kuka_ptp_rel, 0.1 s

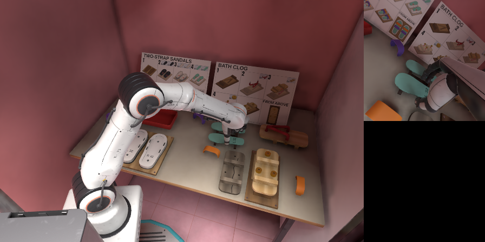R joints 63 30 100 43 36 -92, 447 -518 47, 1 0 -100, 93 -36 1, 61, tips 21 25 177, 33 108 178, 9 107 178, -14 57 94, -31 56 84. Torso joints 460. Base. Camera -343 -293 902, 73 0 -68, -3 -100 -4

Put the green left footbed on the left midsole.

PTP_REL {A1 -0.01, A2 0.23, A3 -0.01, A4 0.32, A5 -0.16, A6 -0.28}
GRIP(61.7)
